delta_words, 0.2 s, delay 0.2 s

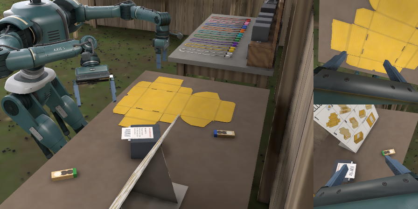R -200 534 1025, 21 72 -66, -95 0 -30, 110. L 30 593 1554, -1 100 -5, -25 -5 -97, 110. Base. Camera 747, 0 47 88, 100 -1 0

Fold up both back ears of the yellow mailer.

R right 0 L right 0 B547550475
